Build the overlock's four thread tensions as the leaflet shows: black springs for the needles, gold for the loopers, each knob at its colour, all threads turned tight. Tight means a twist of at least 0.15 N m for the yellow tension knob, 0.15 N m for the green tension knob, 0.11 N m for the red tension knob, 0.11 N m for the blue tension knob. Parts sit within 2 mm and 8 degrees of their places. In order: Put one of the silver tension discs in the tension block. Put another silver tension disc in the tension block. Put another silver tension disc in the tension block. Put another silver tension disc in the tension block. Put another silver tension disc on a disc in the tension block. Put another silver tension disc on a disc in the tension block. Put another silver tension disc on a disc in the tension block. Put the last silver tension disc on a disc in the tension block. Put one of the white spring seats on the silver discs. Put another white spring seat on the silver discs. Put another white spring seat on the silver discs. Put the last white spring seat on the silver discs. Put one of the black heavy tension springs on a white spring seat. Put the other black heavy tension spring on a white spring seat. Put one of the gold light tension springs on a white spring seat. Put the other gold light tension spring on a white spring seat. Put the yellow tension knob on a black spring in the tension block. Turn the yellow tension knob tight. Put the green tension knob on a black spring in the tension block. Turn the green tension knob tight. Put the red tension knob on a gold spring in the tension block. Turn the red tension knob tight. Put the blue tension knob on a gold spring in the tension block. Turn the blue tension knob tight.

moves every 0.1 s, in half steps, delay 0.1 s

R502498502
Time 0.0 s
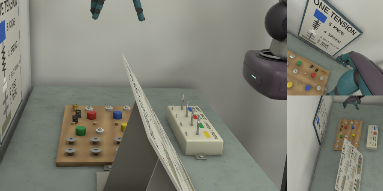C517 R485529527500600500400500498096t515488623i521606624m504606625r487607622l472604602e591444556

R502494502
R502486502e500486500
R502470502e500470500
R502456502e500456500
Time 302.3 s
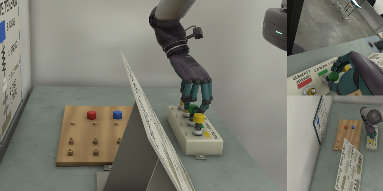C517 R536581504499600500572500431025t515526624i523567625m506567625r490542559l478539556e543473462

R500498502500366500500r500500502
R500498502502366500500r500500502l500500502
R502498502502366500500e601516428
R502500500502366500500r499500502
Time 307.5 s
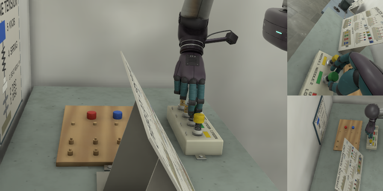C517 R536581503500600500514500401025t514526624i525567625m506567625r490542558l478541552e539469468

R502498504500366500500t501500500r500500502
R500500504500366500500e546532438
R500500502500366500500r500500502l500500503
R500500502500364500500i499500500
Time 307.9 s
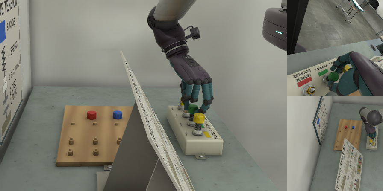C517 R536581504500600500576500435025t515526624i525567625m506567625r490542560l478541554e543473461

R500498500500366500500r500500502l500500503e580520429
R500500500500366500500r500500502
R500500500502366500500r500500502l500500502
R500500500502366500500r500500502
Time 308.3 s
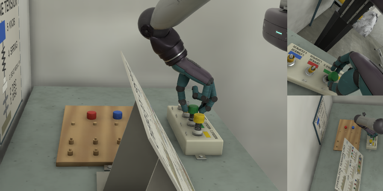C517 R536581504500600499597500523025t515526624i524567625m506567625r490542563l478541558e561477446

R500498500502398500500l500499501
R502498500500442500500r500499501
Rr500499501
Rl501499501
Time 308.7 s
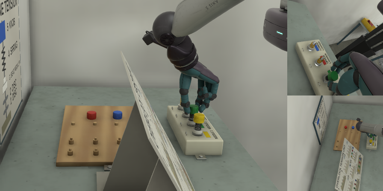C517 R536581503500600500577500564025t515526624i524567625m506567625r490541565l478540559e572477441

Rr500499501
Rt500502500i500498500m500498500
R502500502500506500500t500505500i500495500m500496500
R502500502500516500500i500495500m500496500
R502500502500548500500t500501500i500495500m500496500e460506517
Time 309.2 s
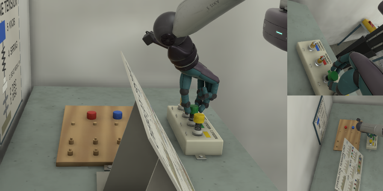C517 R536581503500600500578500562020t515529624i524564625m506564625r490540566l479539560e571477441

R502500502500588500500t500502500i500499500m500499500
R500500502500618500500t501511497i499496498m500496498r500500498l500501498
R500500502500630500500t503519494i499493497m500494497r500500497l501500497
R502500502500634500500t504523492i498490497m499491496r500500497l501500497e410492565
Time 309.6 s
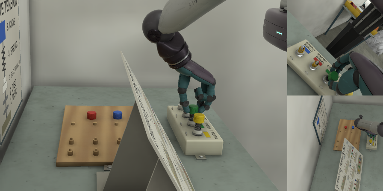C517 R536581503500600501599500513017t514530624i524563625m506563625r490540565l479539558e557477449

R504498502498634502500t504521493i498490497r500500497l501500497
R504498502498636502500i498489497m499490496r500500497
R502498502498636502500r500500497l500500498e440476565
R502498500498636500500t503521492r500500497l500500498
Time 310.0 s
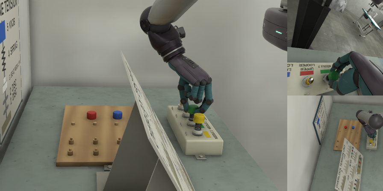C517 R536581504500600501583501444015t514531624i524562625m505562624r490540561l479539555e546475458

R502498502498634500500
R502498502498634500500m500492497r500501498l500501498e472468546
R502498500500634502500
R502498500500634502500
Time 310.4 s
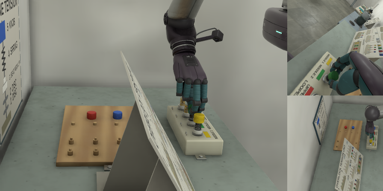C517 R536581504501600500503500400015t515531624i524562625m505561624r490540558l479540553e538469469

R502498500500634502500i498489496r500501499l500501499e502460518
R502498502500634500500
R502498502500632500500e527458486
R502498502500632500500r499501499l500501499
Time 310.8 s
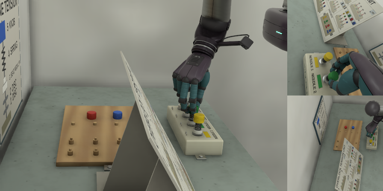C517 R536582503500600500436500423015t514531624i524561625m505561624r490541557l478541552e538464472

R500498502502630502500e562450459
R500498502502626500500
R502498502502624500500
R502498500500604500500e587458449
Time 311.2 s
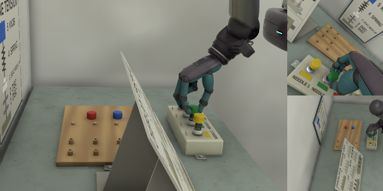C517 R535582504500600500400500503015t515530624i524561625m505560624r490542556l478542551e550453466

R504498500500564500500
hold
hold
hold
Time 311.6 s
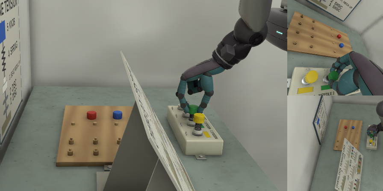C517 R536582504500600500408500540015t515531624i524561625m505560624r490542556l478542551e557450461

R502498502500492500500t503518494i498491497m500495497r500501500
R502498502500480500500t501507498i499497499m500498499
R500498502500446500500t500499500i500501500m500501500r500499500
R500498502500410500500t499497500i500503500m500503500r500499500
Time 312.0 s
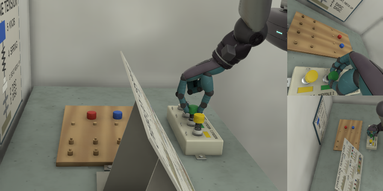C517 R536581504500600500406500535016t515531624i524562625m505561624r490543556l478542551e556450462

R500500500500386500500t499497500i500503500m500503500
R504500500498376500500m500503500e426554544
R504500500498370500500
R506500501498366498500e451548530
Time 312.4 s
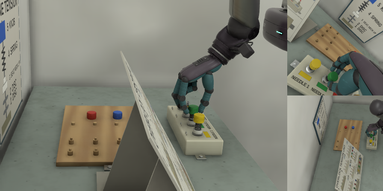C517 R535581504500600501406500466023t515526624i524565625m505564624r490542556l478542551e542459470

R506498503498364498500e467546513
R506498505498364498500t500501500i500501500m500501500r500500501l500499501
R504500504498364498500
R502500504498364498500r500500503l501499503e502540476
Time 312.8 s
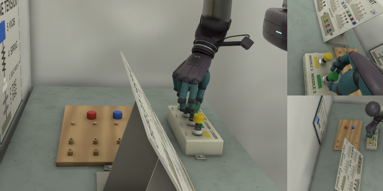C517 R536581503500600501462501407024t515527624i524566625m505565624r490542557l478541551e538467471

R502500504498364500500m501501501r500499504l501499503
R502498502500364500500e526538452
R502498502500366500500l501498503
R502500502500366498500r500500502l501498503
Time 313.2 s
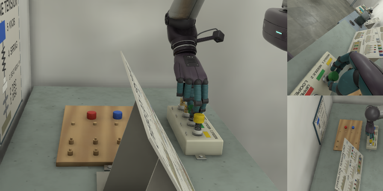C517 R536581503499600500544500410024t515527624i524566625m506566625r490541561l478540554e542473463

R500500502500366498500e554530436
R500500502500366498500r500500502l500500502
R500498500500366500500r500500502
R502498500500366500500m500501500r500500502e592514430
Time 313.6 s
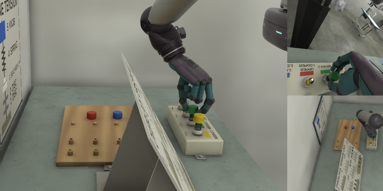C517 R536582504500600500592500462024t515527624i524566625m506567625r490541563l479538557e549476455

R500498500500366500500r500500502l500500501
R502500500502366500500r500500502l500500501
R502500500502398500500
R502500500502444500500l500501501
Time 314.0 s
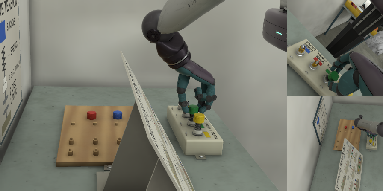C517 R536581503500600500586500551025t515527624i524566625m506567625r490540566l478538559e570478441

hold
hold
hold
R504498502500508502500t500501500i500498500m500498500
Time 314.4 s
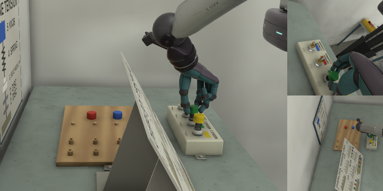C517 R535582503501600501577499563025t515527624i524566625m506567625r490541566l478539560e572478441

R504498502498522502500t500504500i500495500m500495500e486504505
R502500502498558502500m500495500
R502500502500594500500t500499500i499495500m500495500
R500500504500618500500t501503499i499498499m500499499
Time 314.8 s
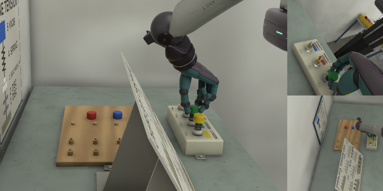C517 R536581503500600500585500552019t515529624i524563625m506563625r490541566l478539560e569478442

R500500502498626500500t502511497i499495498m500496498r500500498l501500498
R502500500498628500500t503520494i498492497m500492496r500500497e414490563
R502498500498628500500t503521493i498490497m500490496r500500497l501500497
R502498502498628500500t502518495i498491497m499492497r500500497
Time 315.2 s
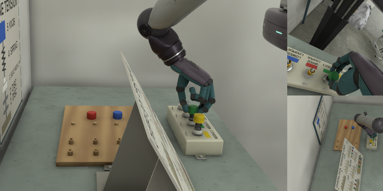C517 R536582504500600501595500470016t515530624i524562625m506562625r490541564l479539558e549477455

R502498502498628502500t502515496i499492498m499493498r500500497l501500498
R502498502498628502500t501514496m500494498r500500497l500500498e455474554
R502498500500626500500t501515495m500493497r500500497l500500498
R502498500500626500500t501514496i498493498m500494497l500500498
